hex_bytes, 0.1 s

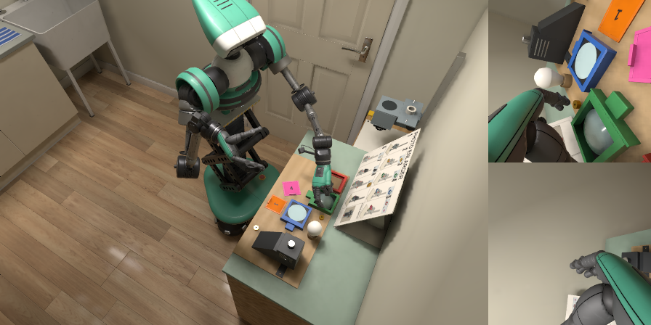R 13 747 597, 98 -16 -7, 1 43 -90, 96, tips 15 -12 123, 21 106 124, 4 106 125, -13 107 122, -28 104 102. L 289 1145 663, 45 85 -27, 51 0 86, 96, tips 15 12 123, 24 -106 124, 6 -106 125, -10 -40 66, -21 -39 59. Base. Camera 2064, -3 81 59, 100 4 0

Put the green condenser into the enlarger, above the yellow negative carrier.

8008008008008008000008008008008008008008008008008008008008008008008127FA8158008008000008077F480580080080080080E807800800800800800800800800800
